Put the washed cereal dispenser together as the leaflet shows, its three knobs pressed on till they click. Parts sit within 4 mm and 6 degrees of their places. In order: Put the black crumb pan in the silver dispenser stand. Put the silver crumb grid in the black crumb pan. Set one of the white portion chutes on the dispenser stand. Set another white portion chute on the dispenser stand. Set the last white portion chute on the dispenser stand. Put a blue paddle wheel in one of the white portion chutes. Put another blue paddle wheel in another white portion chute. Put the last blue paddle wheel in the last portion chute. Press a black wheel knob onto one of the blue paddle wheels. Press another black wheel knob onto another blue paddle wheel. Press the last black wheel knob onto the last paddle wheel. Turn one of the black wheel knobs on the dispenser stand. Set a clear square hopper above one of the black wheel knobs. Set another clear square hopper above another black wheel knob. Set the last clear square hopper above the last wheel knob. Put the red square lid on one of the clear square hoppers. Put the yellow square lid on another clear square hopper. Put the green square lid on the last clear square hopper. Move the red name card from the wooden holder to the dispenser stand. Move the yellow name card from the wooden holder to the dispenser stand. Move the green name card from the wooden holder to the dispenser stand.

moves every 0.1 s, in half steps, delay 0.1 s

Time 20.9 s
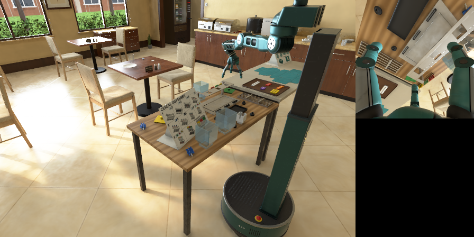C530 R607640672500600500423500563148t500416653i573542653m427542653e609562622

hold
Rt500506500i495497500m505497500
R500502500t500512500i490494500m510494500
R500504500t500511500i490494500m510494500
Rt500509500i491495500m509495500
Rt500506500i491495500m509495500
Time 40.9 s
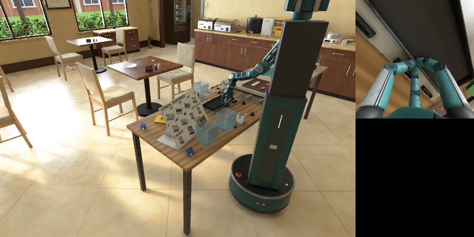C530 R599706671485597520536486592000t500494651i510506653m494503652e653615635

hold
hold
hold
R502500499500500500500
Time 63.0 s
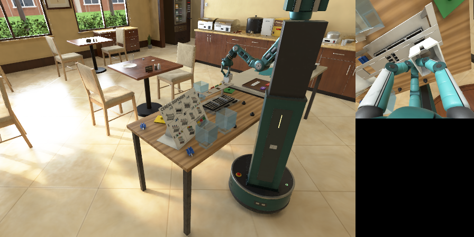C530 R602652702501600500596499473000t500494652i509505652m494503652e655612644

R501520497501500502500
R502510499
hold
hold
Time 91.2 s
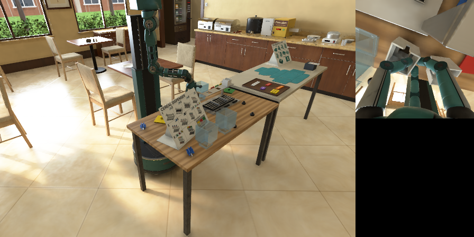C530 R524696685500600500415500448009t500487652i511506652m489506652e445626687

Rt500503500
Rt500499500i501500500m505497500
R500502500t500505498i494497497m506497497
Rt500515492i483490488m516491488
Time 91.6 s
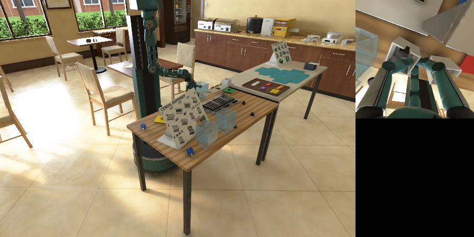C530 R524696685500600500415500448005t500487653i509505653m492504654e445626687

Rt500524486i474485480m525486479
R500498500t500525484i472484477m527484476
R500484500i474484478m526485478
R500464500
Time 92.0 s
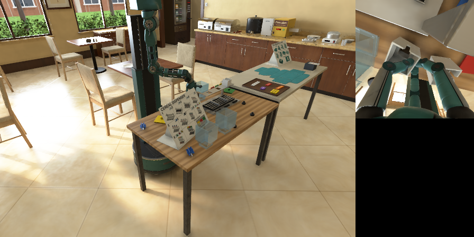C530 R524695685500600500415500448000t500490652i506503651m494503651e445626687

R503438498500496500500
R505414497501494502500
R513392490501490502500
R523380484503486501500
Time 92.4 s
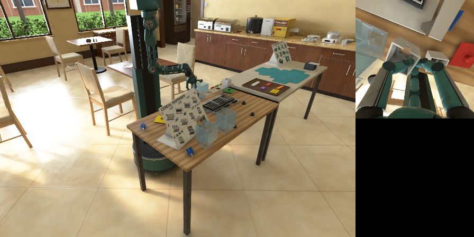C530 R524680684500600500416500445000t500490652i506503651m494503651e445626687

R538380475503486501500i473484477m527485477
R556388464500486500500
R572410449500488500500
R586436437498492501500
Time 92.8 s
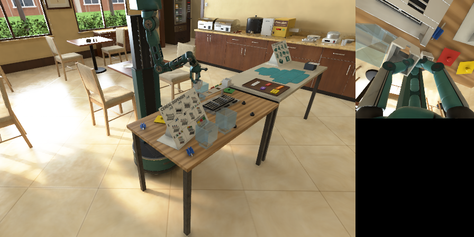C530 R534655678501600501423501436000t500490652i506503651m494503651e459625683

R591464431497494499500
R585488432497496499500
R561516447498496501500
R538534466
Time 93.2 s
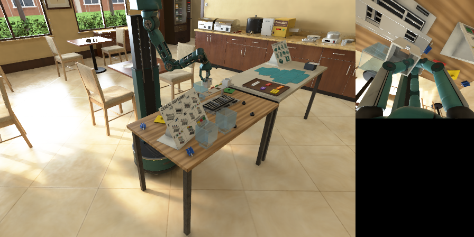C530 R553649663500600500426500433000t500490652i506503651m494503651e481617674

R517538485
R503532498
R498520501
R498508501
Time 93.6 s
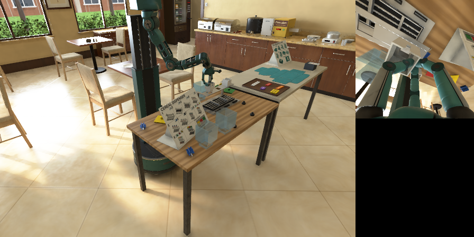C530 R556656660500600500426500433000t500490652i506503651m494503651e484615672

R500502500
hold
R500500500
hold
hold
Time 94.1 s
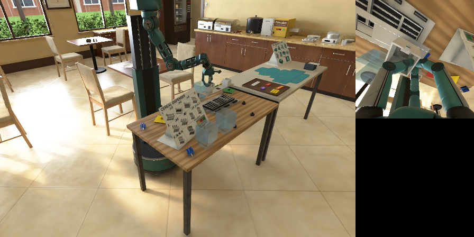C530 R556657660500600500426500433000t500490652i506503651m494503651e484616672

R500502500503498498500
R499504498504498495500
R499506498504500495500
R499508498
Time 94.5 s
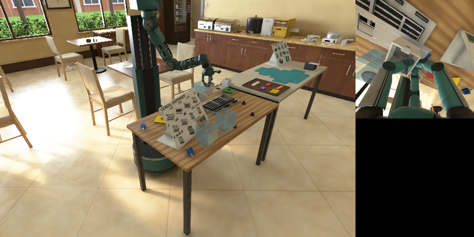C530 R556658660502600501427503432000t500490652i506503651m494503651e483616672

R500510500
R500512500
R498512501
R498512501
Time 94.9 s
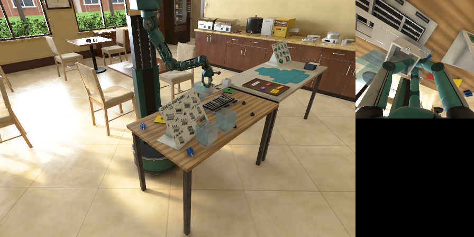C530 R556660660503600502427504432000t500490652i506503651m494503651e482616672

R500510500
R500510500
R500510500
R500510500
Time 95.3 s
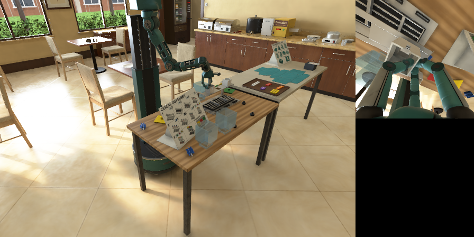C530 R556663660503600502427504432000t500490652i506503651m494503651e482617672

R500510500
R500512500
R500512500
hold
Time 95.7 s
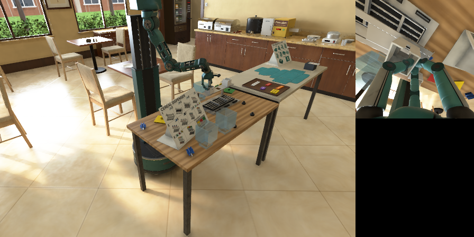C530 R556665660503600502427504432000t500490652i506503651m494503651e481617672

R500500500
hold
hold
hold
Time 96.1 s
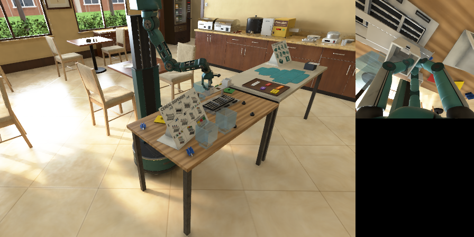C530 R556665660503600502427504432000t500490652i506503651m494503651e481617672

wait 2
Rt500514493i484491489m516491489
Rt500501499i498499499m502499499
Rt500499500i501500500m499500500
Rt500499500i501501500m499501500
Rt500499499i501501499m499501499
Rt500498499i502501499m498501499
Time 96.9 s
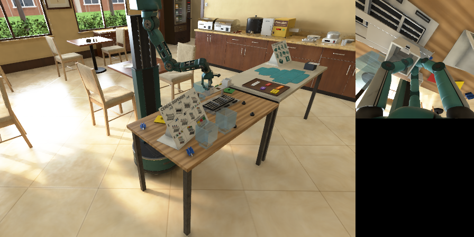C530 R556665660503600502427504432004t500487653i507504652m492504652e481617672

Rt500492499i508505500m491505500
Rt500492500i510506501m489506501
Rt500496500m492504501
Rt500500501i503502501m497502501
